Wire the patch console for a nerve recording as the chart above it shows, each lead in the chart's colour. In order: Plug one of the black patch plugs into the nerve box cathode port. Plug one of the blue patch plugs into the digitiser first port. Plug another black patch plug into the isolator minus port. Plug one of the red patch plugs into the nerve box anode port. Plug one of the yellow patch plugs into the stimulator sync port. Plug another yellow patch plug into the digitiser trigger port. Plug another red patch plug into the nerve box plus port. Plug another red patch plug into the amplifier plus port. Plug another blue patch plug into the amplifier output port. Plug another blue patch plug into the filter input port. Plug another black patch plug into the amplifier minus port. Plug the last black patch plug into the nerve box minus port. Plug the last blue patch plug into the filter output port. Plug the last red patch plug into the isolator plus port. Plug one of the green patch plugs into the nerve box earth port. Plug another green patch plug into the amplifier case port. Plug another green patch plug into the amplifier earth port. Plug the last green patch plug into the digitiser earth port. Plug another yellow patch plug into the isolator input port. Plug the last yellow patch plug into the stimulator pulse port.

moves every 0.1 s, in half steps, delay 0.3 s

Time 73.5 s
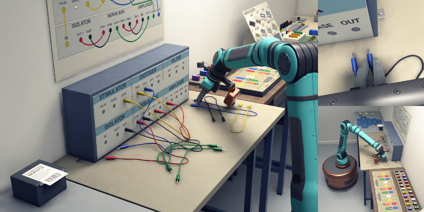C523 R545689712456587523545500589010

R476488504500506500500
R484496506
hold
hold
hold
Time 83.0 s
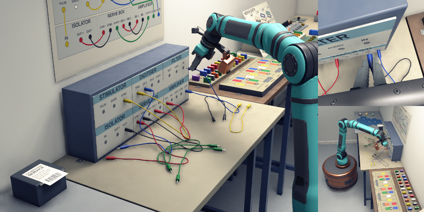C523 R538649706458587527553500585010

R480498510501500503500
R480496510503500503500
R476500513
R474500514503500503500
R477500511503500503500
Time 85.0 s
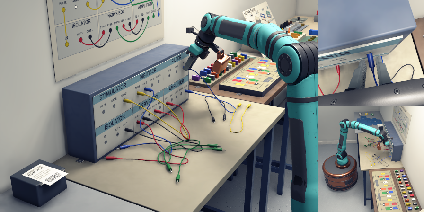C523 R532650709457586526553501585022

R544492452500458500500
R554516435501426498500
R554544421501396498500
R549564417500374500500
R543574416500360500500
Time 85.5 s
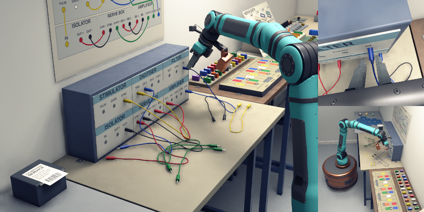C523 R536647706455586523546500589022

R540580417499354502500
R540582417498350499500
R542582418498350499500
R541580420498352499500
R540578424498356499500
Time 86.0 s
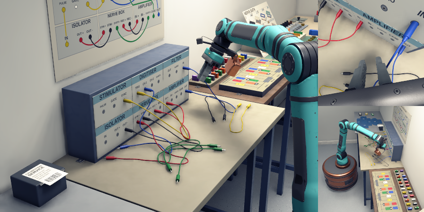C523 R545657693452587489478499597022

R535568433498374499500
R529554447498400499500
R520534465498432499500
hold
R505506489
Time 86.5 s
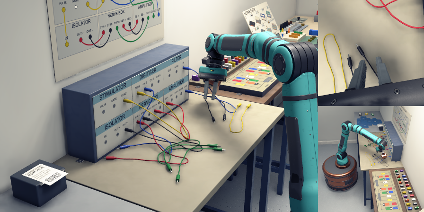C523 R554675677486587453404499527022

hold
hold
hold
hold
R500512487
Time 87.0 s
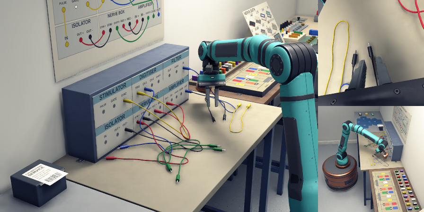C523 R557680672501586450400500497022

R501526474
R502544463
R502554457500498500500
R502552468
R501540478
R500522491
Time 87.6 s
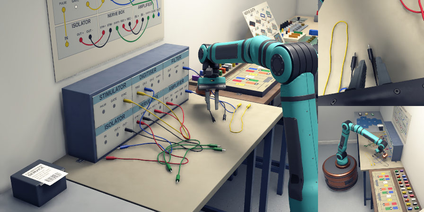C523 R557683670501587450400500497022

R500510496
hold
hold
hold
R499498497500500500478
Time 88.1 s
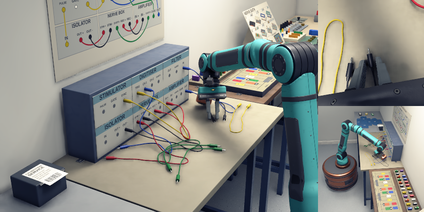C523 R557691666502586450400500496022

hold
hold
hold
hold
hold
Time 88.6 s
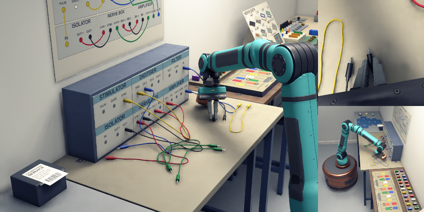C523 R557691666502586450400500496010

R501484498
R499464497502504501500
R493426501502516501500
R485392504500534500500
R473366510500558500500
R464360516500582500500
R452388522500604500500
R444428525499620502500
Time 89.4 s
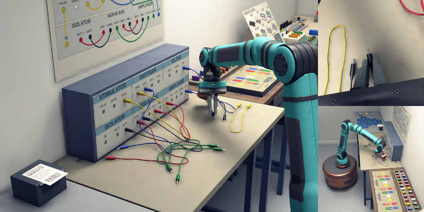C523 R556683666498587450400500503010

R437476531499634502500
R436508534499642502500
R435526536499648502500
R435536536502648501500
R439540536502644501500
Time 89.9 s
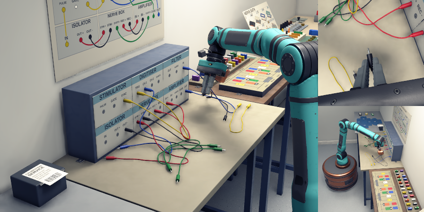C523 R548664670471587460419500558010

R442542535502636501500
R442546535502616501500
R441548537504594502500
R446540532504562502500
R458528525502536501500
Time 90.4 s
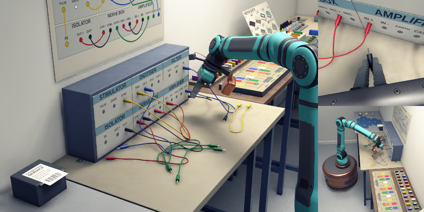C523 R534671678451587505512501599010

R474514514
hold
hold
hold
hold
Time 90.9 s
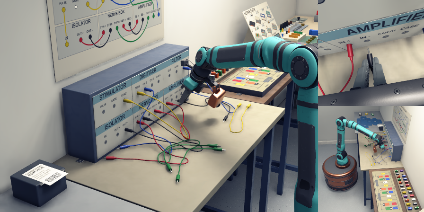C523 R525678684457587526552500585010

R492496503
R485496509
R480496510
R480498510502500501500
R482498511
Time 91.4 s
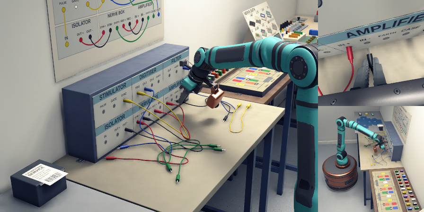C523 R524679684458587527553500585010

R482498511503500503500
R478498514
R475500515504500506500
R478500514
hold
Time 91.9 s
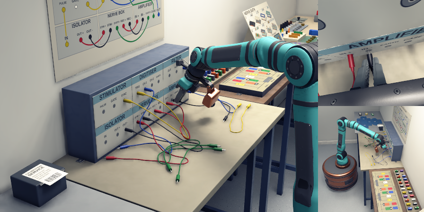C523 R520678687457586527553500585010

R495498502502500501500
R501498498501500498500
R503498497
hold
hold
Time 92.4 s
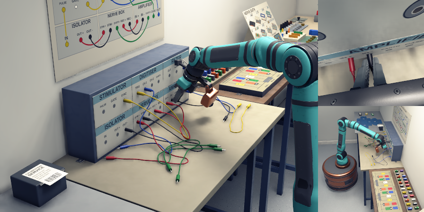C523 R519679688457586527553500585010

hold
R502498496500500500512
hold
hold
hold
R502492496
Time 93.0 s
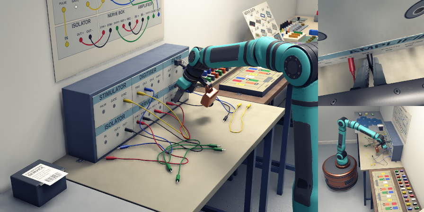C523 R519679688457586527553500585018

R504486495
R515472491500494500500
R531454486500484500500
R554442479500462500500
R579440472499436497500
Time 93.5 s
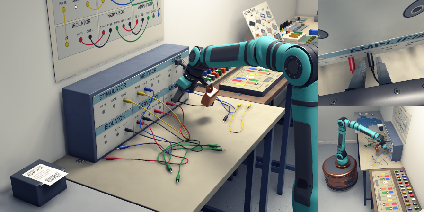C523 R519678687457586527553500585022

R603444468499410497500
R622454466499388497500
R635464461499372497500
R644474461500364496500
R649488459500360496500
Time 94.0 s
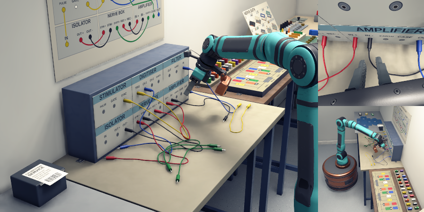C523 R532668683452587510520500598022

R648508460502362496500
R638528464501374498500
R610538471499400497500
R578536479499428497500
R546524486499458497500
